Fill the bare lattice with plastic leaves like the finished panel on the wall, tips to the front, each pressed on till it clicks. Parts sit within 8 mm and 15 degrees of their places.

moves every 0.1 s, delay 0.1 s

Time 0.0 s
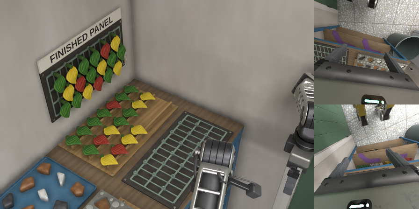C542 R587705413500600500447500415110e609682474 L527700379500600500447500415110e513660310

hold
R500497500 L500497500
R500490500e500491500 L500490500e500491500
R500482500e500482500 L500482500e500482500
R500476500e500477500 L500476500e500477500
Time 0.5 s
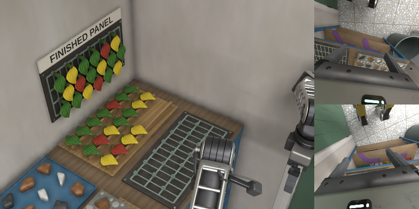C542 R587701413500600500447500415110e609678474 L527695379500600500447500415110e513656310

R500475500e500476500 L500475500e500477500
R500477500e500477500 L500477500e500477500
R500482500e501481500 L500482500e500479499
R500491500e501489501 L500491500e500487499
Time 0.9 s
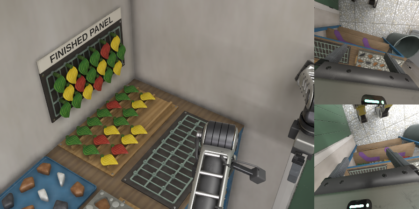C542 R587691413500600500447500415110e609668474 L527685379500600500447500415110e513646310

hold
hold
hold
hold
hold
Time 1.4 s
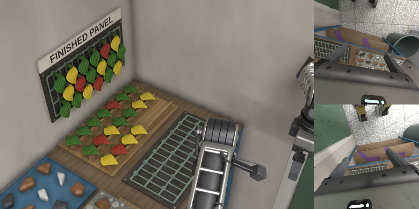C542 R587691413500600500447500415110e609668474 L527685379500600500447500415110e513645310

B505500505
B516500515
B531501528
L497501500 B544502540
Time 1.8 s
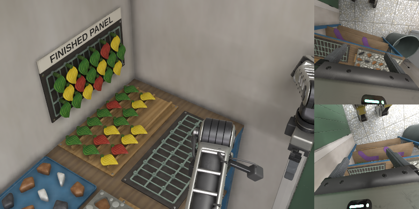C542 R580690414500600500450500413110e599668476 L521685378500600500450500413110e509645309

B554502549
B560503554
B561503556
R499500499 B558503554
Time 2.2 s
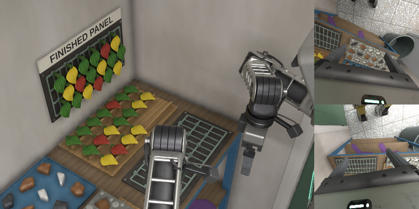C542 R549691418500600500464500407110e558668482 L496685373500600500464500407110e496645302

B552502549
B543502540
B530501528
B515501514
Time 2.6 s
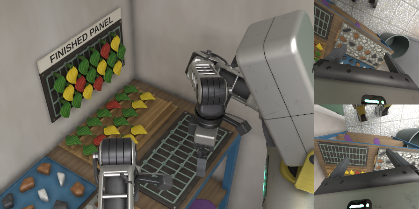C542 R524691417500600500476500403110e526668482 L477685366500600500476500403110e486645296

R503499501 L502499501
hold
hold
hold
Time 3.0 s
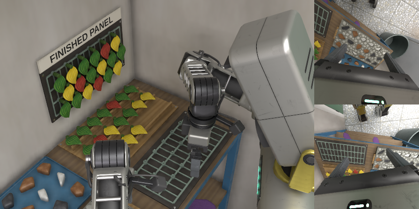C542 R524690417500600500477500403110e525668482 L477685366500600500477500403110e486645296

hold
hold
R499500500499500500460
R492502500495502502460e510500510
R485504499491504504460e518498517
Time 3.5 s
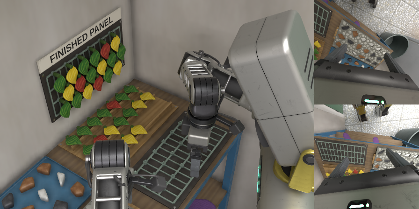C542 R523691417500600499477498403086e527668484 L477685366500600500477500403110e486645296

R481505498489505505460e522498521
R479505498487505506460e523503518
R478505498487505506487e522510517
R478505499486506506500e522514514
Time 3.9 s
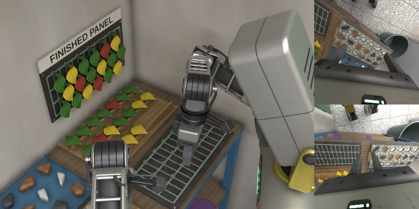C542 R515693417491598482470480407024e536669491 L477685366500600500477500403110e486645296

R477505499486506506500e522514513
R476505499486506506500e521515511
R476504498486506506500e519519509
R476504499486506506500e518519506
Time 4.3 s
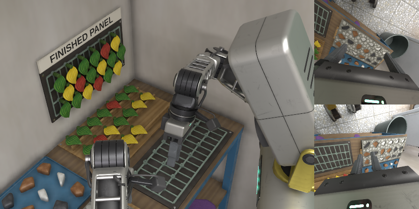C542 R505695416481591463465459416024e544676496 L477685366500600500477500403110e486645296

R477504499486506507500
R477504499486506507500
R478504499487505506500
R478503500487505505500
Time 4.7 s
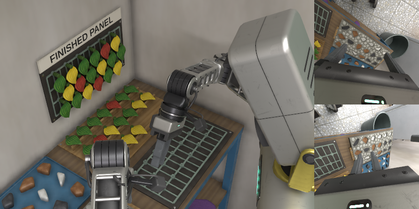C542 R494697416469579448463439430024e552682498 L477685366500600500477500403110e486645296

R480503500488505505500
R482503500490505505500
R489502500494503503500
hold
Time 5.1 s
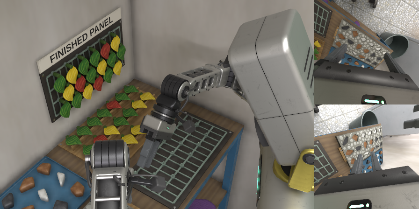C542 R486698416460568439464426443024e556686498 L477685366500600500477500403110e486645296

hold
hold
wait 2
R501500499
hold
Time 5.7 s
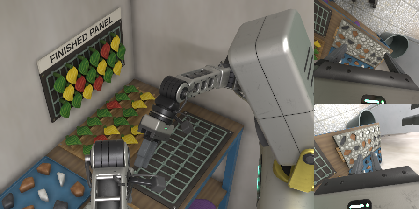C542 R486698416459567438464426443024e556686498 L477685366500600500477500403110e486645296

hold
hold
R500499500499500500500
R500498498497501500500
R501496494494502498500
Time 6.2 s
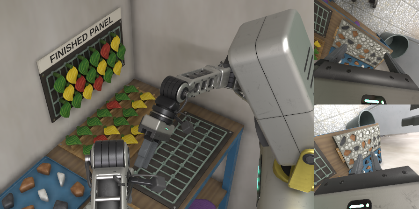C542 R486698415459566437463425445024e556686498 L477685366500600500477500403110e486645296

R502493489490503496500
R502488485485504494500e500501500
R503484482481505492500e501502500
R503480480477506489500e500503499
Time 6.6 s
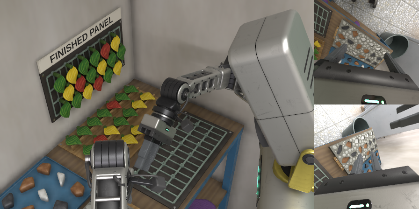C542 R487693409460555427454419464024e557687498 L477685366500600500477500403110e486645296

R503475478473507486500e501505499
R501471479469508483500e501505498
R500466482466508480500e501506498
R498461486463509477500e501506498
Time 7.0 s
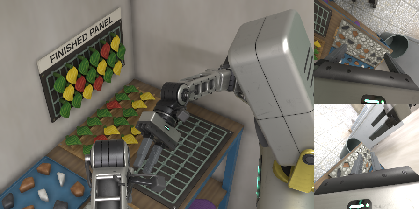C542 R488681401461529412433426506024e557689497 L477685366500600500477500403110e486645296

R495458491460509474500e502507498
R492456498457508471500e502508497
R487457506454507468500e503510498
R482460515451507465500
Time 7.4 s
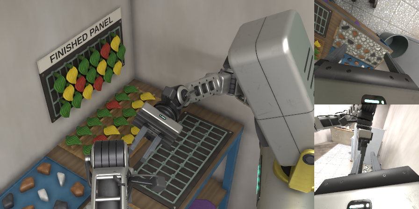C542 R484662400454489412415478548024e557692497 L477685366500600500477500403110e486645296

R477466524449506463500
R473473533448506463500
R469484540446506463500
R468496546445506463500e503510496
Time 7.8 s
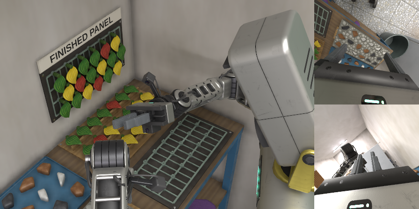C542 R473651413432461438430561538024e559697495 L477685366500600500477500403110e486645296

R468510550444506463500e504507498
R470522552444508464500e504507497
R474536551445510466500e504509496
R481547548446512468500e504509496
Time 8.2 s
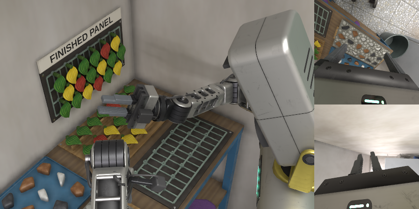C542 R461659435407469479475593474024e561700494 L477685366500600500477500403110e486645296

R488556544448514470500e504509496
R496561539451516471500e504508496
R505565534455519473500e503508496
R513565528459521474500e503508496
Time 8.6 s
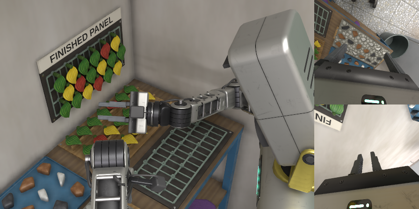C542 R459685452401508512495557418024e563703492 L477685366500600500477500403110e486645296

R520563521463521476500e503507496
R525559517468522478500e503506497
R529553513473522479500e502506497
R531546509477521481500e502505497
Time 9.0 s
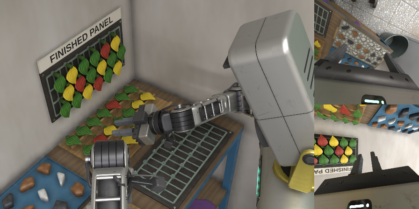C542 R469711459417549528477516404024e564706491 L477685366500600500477500403110e486645296

R531539506481519483500e502504497
R530533505485517484500e502504497
R528527503489515487500e502504497
R524521502492513489500e501503498
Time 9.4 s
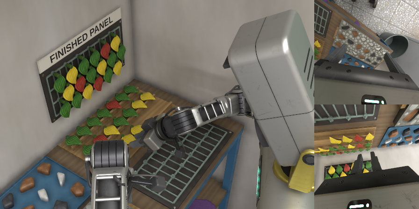C542 R482725461439572532455501411024e566708490 L477685366500600500477500403110e486645296

R519515501494510491500e500502499
R513510501496507494500e500501499
R508506500498504497500
hold
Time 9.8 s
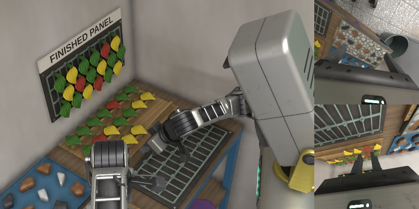C542 R488730461450580533445500416024e566709490 L477685366500600500477500403110e486645296

hold
R500500500500500499500
hold
hold
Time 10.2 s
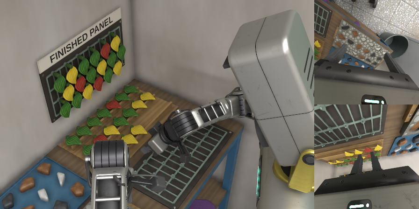C542 R489730461451580533445500417024e566709489 L477685366500600500477500403110e486645296

R499499500e502511492
Re504523482
Re506530475
Re505530471
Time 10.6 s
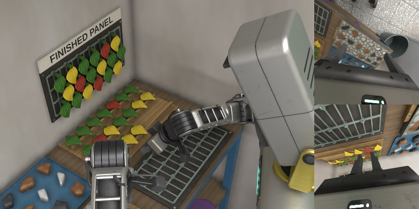C542 R488730461450580533445500416024e567717483 L477685366500600500477500403110e486645296

Re504529469
Re503527466
Re502525464
Re501523462
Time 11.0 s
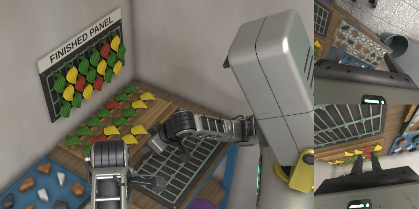C542 R488730461450580533445500416024e568728468 L477685366500600500477500403110e486645296

Re499521460
Re498518459
R500500500e498514462
Re499507476
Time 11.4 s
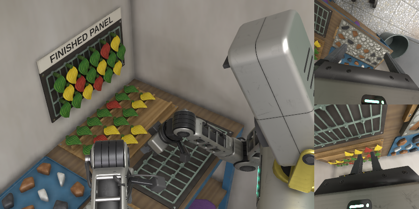C542 R488730461450580533445500416024e567735451 L477685366500600500477500403110e486645296

hold
R500500501
hold
hold
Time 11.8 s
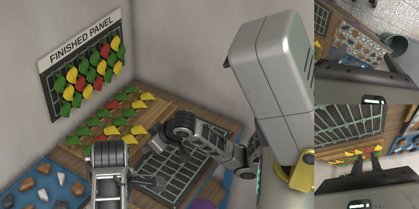C542 R488730461450580533445500416024e567736449 L477685366500600500477500403110e486645296

R493502502499500499500
R485504505498500498500
R472507510498501497500
R462509514498501497500
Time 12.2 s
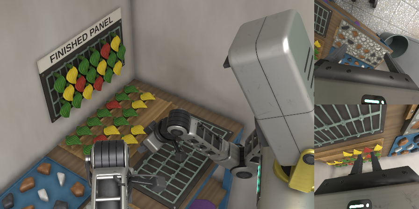C542 R482732464453582532444500417024e562735450 L477685366500600500477500403110e486645296

R455510517498500498500
R453511518498500498500
R451512518498500497500
R451512518498500497500
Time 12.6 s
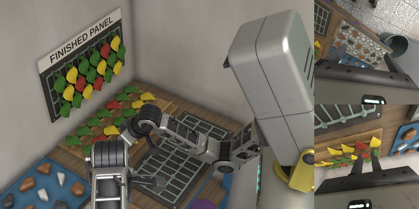C542 R462737471457585529444500417024e547729452 L477685366500600500477500403110e486645296

R452511518498500498500
R455510517498500498500
R461509514498500498500
R469507511499500498500
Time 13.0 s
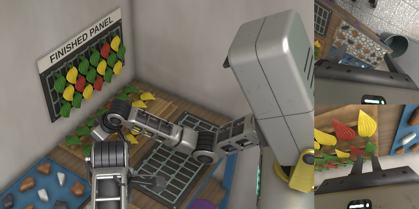C542 R443741479461588526444500417024e532718453 L477685366500600500477500403110e486645296

R478505508499500498500
R486503505498500498500
R494502502
hold
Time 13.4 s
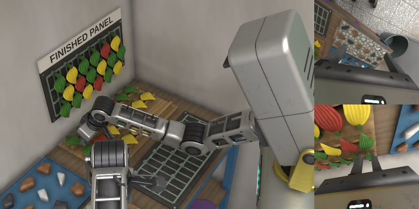C542 R437743481463590524444499417024e525712453 L477685366500600500477500403110e486645296

R500500500
hold
R499501501
R497507502
R494514504
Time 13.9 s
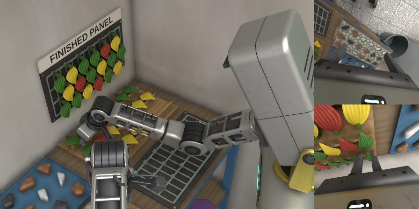C542 R437743481463590524444499417024e525711453 L477685366500600500477500403110e486645296

R492521505
R491523505500500500496
R493518504
R495511503500500500496
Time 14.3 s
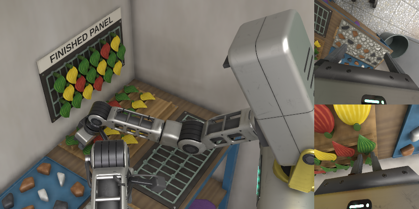C542 R433752483463590524444499417020e523709453 L477685366500600500477500403110e486645296

R498505501500500500496
R499501500501500500496
R500500500501500500496
R500500500500500500496
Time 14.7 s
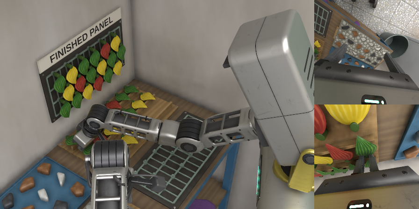C542 R432754484464590525444500417013e522708453 L477685366500600500477500403110e486645296

R500500500500500500497
hold
R500500500500500500497
R500500500500500500497
hold
R500500500500500500497
hold
